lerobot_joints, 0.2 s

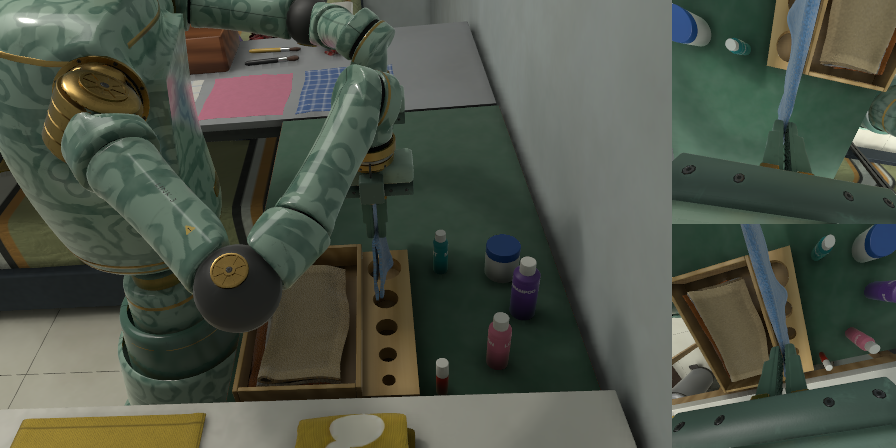R joints 64 56 -51 121 131 -138 28, 417 -272 968, 0 0 -100, 99 -16 0, 6. L joints 83 -3 -74 83 120 -132 30, 444 -73 964, 0 1 -100, -99 17 1, 4. Torso joints 309. Base. Camera 343 -954 1537, 2 78 -63, 99 -11 -10
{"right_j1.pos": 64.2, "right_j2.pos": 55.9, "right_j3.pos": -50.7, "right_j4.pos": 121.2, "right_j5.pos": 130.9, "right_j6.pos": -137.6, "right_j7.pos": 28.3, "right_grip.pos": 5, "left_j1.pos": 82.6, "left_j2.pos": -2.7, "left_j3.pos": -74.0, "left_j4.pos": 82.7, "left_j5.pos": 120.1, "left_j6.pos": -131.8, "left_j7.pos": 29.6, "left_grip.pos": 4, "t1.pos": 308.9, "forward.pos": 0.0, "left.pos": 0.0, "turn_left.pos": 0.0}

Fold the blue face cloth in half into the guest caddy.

{"right_j1.pos": 60.3, "right_j2.pos": 60.9, "right_j3.pos": -46.8, "right_j4.pos": 121.4, "right_j5.pos": 129.8, "right_j6.pos": -135.6, "right_j7.pos": 21.9, "right_grip.pos": 7, "left_j1.pos": 82.9, "left_j2.pos": -8.2, "left_j3.pos": -74.4, "left_j4.pos": 77.3, "left_j5.pos": 118.0, "left_j6.pos": -130.5, "left_j7.pos": 28.9, "left_grip.pos": 1, "t1.pos": 309.0, "forward.pos": 0.0, "left.pos": 0.0, "turn_left.pos": 0.0}
